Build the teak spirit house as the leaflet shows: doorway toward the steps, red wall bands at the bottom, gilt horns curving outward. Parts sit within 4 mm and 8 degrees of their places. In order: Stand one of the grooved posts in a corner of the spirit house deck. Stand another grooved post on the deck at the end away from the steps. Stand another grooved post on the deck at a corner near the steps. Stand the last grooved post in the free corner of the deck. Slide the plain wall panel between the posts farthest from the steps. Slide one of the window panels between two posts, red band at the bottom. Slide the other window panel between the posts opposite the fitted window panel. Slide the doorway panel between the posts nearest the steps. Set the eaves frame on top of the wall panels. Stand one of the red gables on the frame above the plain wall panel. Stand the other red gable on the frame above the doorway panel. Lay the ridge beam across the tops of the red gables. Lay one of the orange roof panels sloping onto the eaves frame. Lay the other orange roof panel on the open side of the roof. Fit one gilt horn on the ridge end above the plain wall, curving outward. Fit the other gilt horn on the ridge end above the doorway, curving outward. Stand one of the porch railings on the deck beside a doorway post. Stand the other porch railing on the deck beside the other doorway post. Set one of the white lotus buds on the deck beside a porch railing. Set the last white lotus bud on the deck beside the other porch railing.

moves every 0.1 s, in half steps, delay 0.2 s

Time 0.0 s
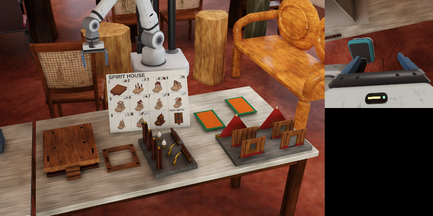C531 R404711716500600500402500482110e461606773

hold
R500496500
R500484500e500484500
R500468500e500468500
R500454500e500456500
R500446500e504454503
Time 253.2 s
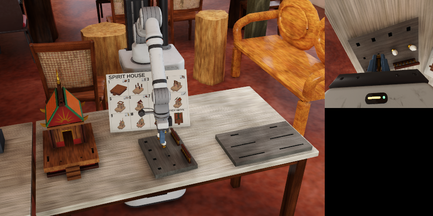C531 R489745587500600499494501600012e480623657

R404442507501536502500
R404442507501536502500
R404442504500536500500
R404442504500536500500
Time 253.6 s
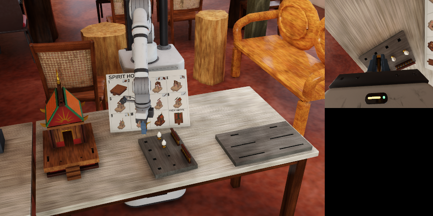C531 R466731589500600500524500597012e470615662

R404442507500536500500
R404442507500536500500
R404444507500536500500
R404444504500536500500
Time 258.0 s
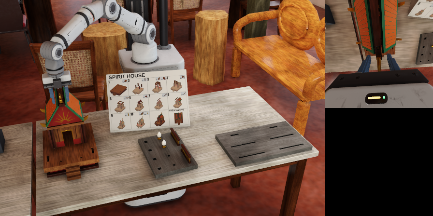C531 R386696593499600502596500529048e432617671

R501436502
R501432502
R503432501500494500500
R504438500500486500486
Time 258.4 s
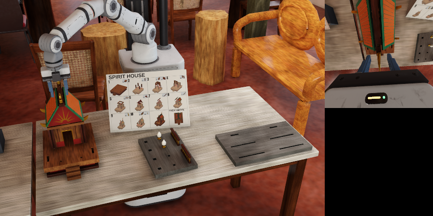C531 R386685593499600502596501528048e433615672

R513448500500476500500
R522458499500468500500
R534474500500462500500
R541492500500460500500
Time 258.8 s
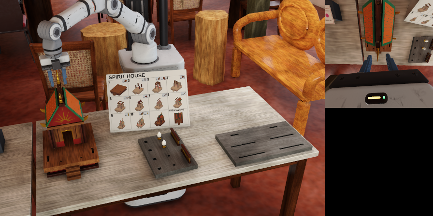C531 R390673593498600502589501546034e435612673

R549512498502460499500
R556526499502460499500
R561536499500460500500
R561538499500460500500
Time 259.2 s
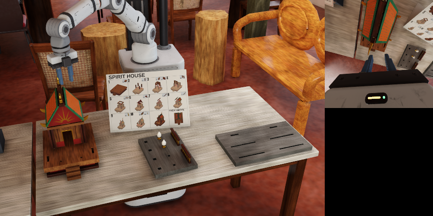C531 R399675592498600502574500568034e440608675

R561538499499460498500
R561538499499460498500
R561538499500460500500
R561538499500460500500
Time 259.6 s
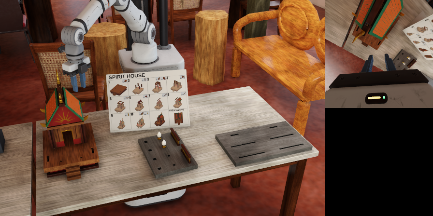C531 R412683592498600501551500586034e446604676

R561538499500460500500
R561538499499460498500
R561538499499460498500
R561540499500460500500
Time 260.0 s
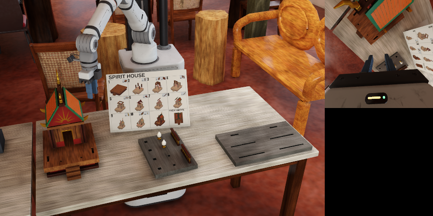C531 R426692591498600500520500598034e452602676

R561540499500460500500
R561538499500460500500
R561538499500460500500
R561538499500462500500
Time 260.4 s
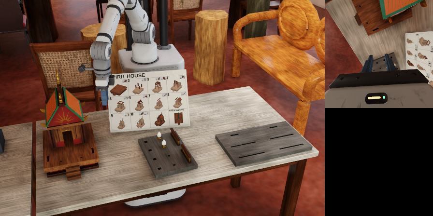C531 R439701591498600500491500600034e457603675

R561538499502462499500
R561538499502460499500
R561538499499460498500
R561538499499460498500
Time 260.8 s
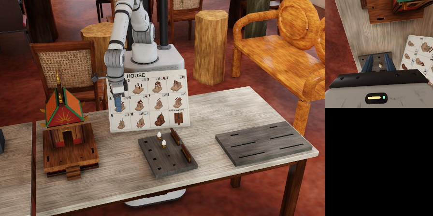C531 R450708591498600500466499594034e462604672

R561540499500460500500
R561540499500460500500
R561538499500460500500
R561538499500460500500
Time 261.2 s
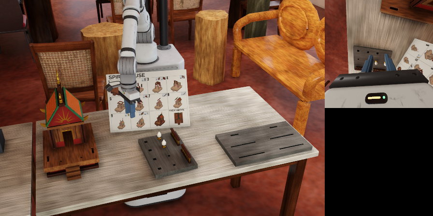C531 R463716590499600500441500580034e468607669

R561538499500460500500
R561538499499460498500
R561538499499460498500
R561538499500460500500
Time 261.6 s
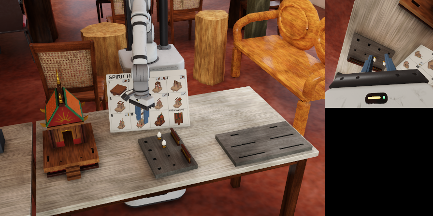C531 R476724590499600499420500560034e474610666

R561538499500460500500
R561540499502460499500
R561538499502462499500
R562538501500462500500
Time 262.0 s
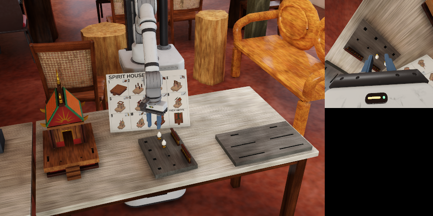C531 R488733590499600499406500534034e481615663

R561538499500460500500
R561538499500460500500
R561540499499460498500
R561538499499460498500
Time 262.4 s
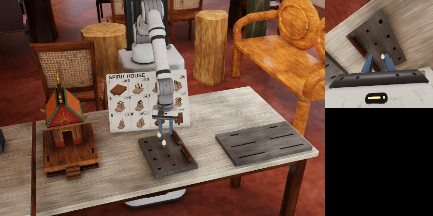C531 R501741590499600500400499506034e489622659

R559542500500460500500
R558544498500462500500
R549546498500470500500
R537540501500478500500
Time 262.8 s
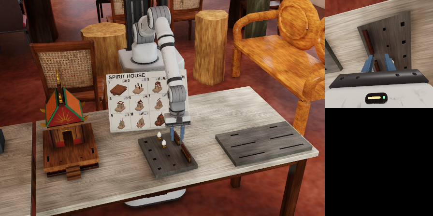C531 R514750589500600500403500477034e496629657

R519524501
R507508501499496498500
hold
hold
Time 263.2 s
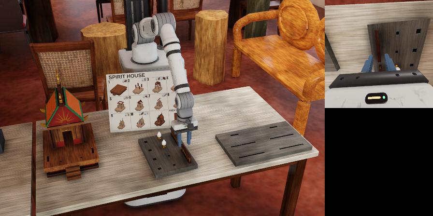C531 R519756589500600500406500467034e499634656

hold
R500514500
R499528498498500501500
R500542500
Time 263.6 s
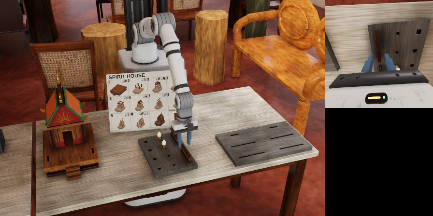C531 R519756589500600500406500467034e499634655

R500546500
R500544500
R499534498
R500518500
